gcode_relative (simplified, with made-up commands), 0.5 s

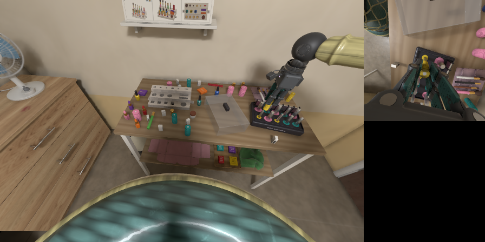R 667 -322 168, 1 0 -100, 99 -11 1, 20. Camera 126 13 581, 63 11 -77, 18 -98 0

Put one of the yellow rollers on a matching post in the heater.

G91 G1 X2.4 Y3.6 Z-14.6 A0.5 B0.1 C0.0 S11.8
